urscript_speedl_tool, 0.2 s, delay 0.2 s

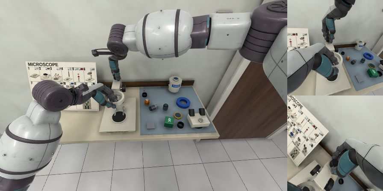R -151 383 583, -1 100 0, -33 0 94, 26, tips 20 32 153, 34 80 154, 9 78 153. L -147 430 407, 57 82 4, 6 0 -100, 5, tips 21 -47 153, 33 -73 154, 9 -73 154. Base. Head -3 43. Camera 1351, 0 68 73, 100 0 0

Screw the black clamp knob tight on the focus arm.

speedl(in_tool([0.000, 0.000, 0.000, -0.02, 0.02, 1.89]), a=5) # right
rq_move(231) # right
set_thumb([0.000, 0.000, 0.000]) # right
set_index([0.000, 0.000, 0.000]) # right
set_middle([0.000, 0.000, 0.000]) # right
speedl(in_tool([0.000, 0.000, 0.000, 0.00, 0.00, 0.00]), a=5) # left
rq_move(255) # left
set_thumb([0.000, 0.000, 0.000]) # left
set_index([0.000, 0.000, 0.000]) # left
set_middle([0.000, 0.000, 0.000]) # left
set_base([0.000, 0.000, 0.00])
set_head([0.00, 0.00])
